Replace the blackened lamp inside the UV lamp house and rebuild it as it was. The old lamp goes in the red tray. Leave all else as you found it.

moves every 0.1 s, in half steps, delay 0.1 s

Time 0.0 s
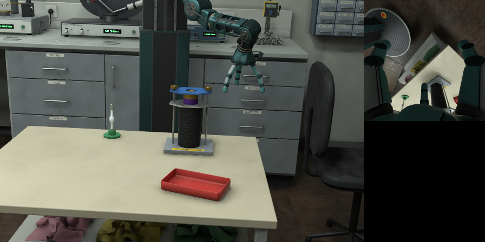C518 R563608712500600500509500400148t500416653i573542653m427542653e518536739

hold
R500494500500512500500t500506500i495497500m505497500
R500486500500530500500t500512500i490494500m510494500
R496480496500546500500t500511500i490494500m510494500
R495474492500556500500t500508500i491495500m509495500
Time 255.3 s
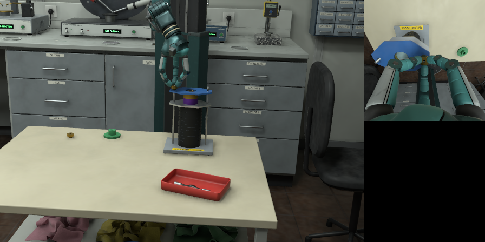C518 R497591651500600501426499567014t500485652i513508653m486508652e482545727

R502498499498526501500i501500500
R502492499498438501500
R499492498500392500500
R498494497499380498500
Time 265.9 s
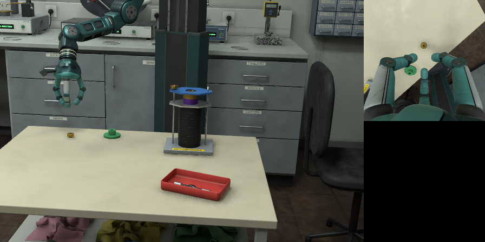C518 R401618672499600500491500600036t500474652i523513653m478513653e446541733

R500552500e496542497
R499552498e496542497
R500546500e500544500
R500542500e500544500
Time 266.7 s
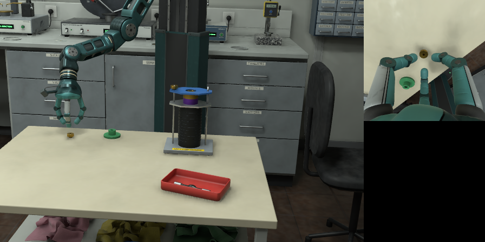C518 R401637672500600500491500600036t500474652i523513653m478513653e445558732

hold
hold
hold
R501524497
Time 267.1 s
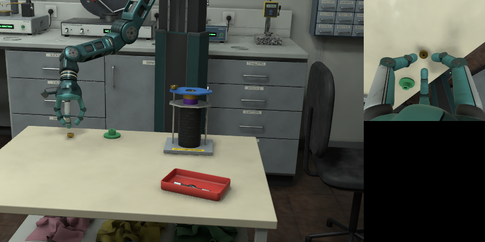C518 R401637672500600500491500600036t500474652i523513653m478513653e446560733

R501544497499498498500
R501550497
R499540498
R500524500
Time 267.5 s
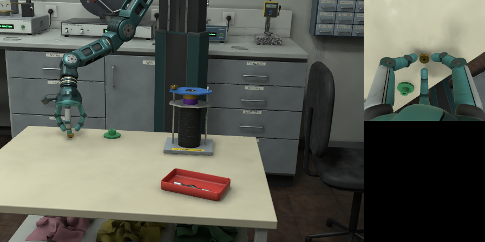C518 R401644671501600500490500600036t500474652i523513653m478513653e442556729

hold
hold
hold
R501502502t500502500i497498500m503499500
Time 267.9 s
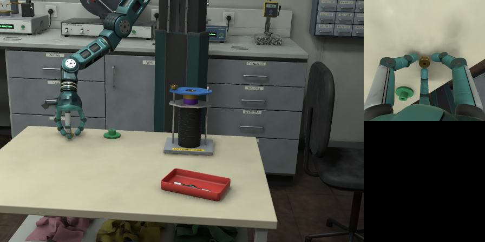C518 R401647671500600500490500600036t500474652i523513653m478513653e440554727

R501504502t500504500i495497500m504497500
Rt500504501i495497500m505497500
Rt500504501i495497500m505497500
Rt500505500i495497500m505497500
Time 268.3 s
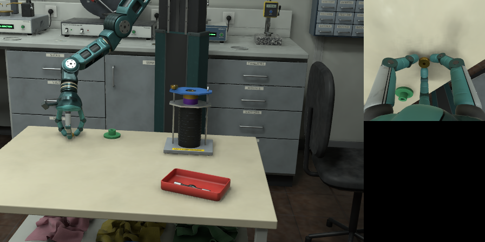C518 R401648672500600500490500600028t500477652i519511653m481511653e440554727

Rt500506500i495497500m505497500
Rt500502499i498499499m502499499
Rt500506496i492495495m508495495
Rt500511494i486492492m514492492
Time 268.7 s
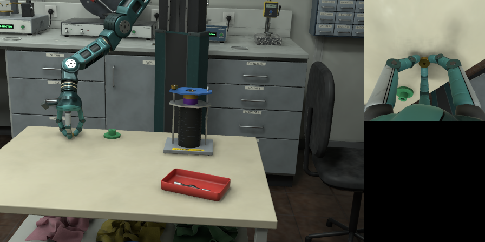C518 R401647672500600500490500600021t500480654i516509654m484509654e440554727

Rt500514493i483490490m517490490
R500496500
R499476498t500513495
R502454499t500512495i484491491
